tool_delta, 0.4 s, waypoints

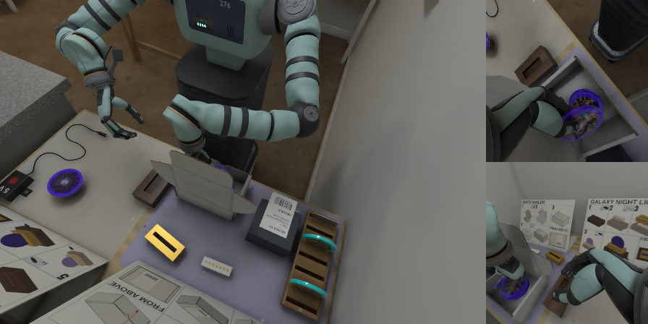R -225 498 409, 71 70 -10, -30 17 -94, 28, tips 12 19 104, 18 59 106, 3 60 105. L -28 591 336, 70 66 -28, 68 -73 -1, 4, tips 12 -29 104, 19 -44 105, 4 -46 105. Base. Camera 704, 8 84 54, 100 -10 0

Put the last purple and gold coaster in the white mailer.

R500500500500500500501t500500500i500500500m500500500 L505479520500499500496t502480492i498512494m500507497 B500500500
